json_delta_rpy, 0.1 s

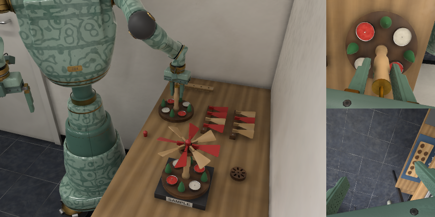R 469 -179 1100, 0 0 -100, 0 100 0, 110. L 202 431 904, 1 0 -100, -60 -80 -1, 34. Base. Camera 1282 119 1631, -79 18 -59, 22 97 0

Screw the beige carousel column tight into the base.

{"left": {"position": {"x": -0.8, "y": 0.1, "z": -0.7}, "grip": 0.13}}
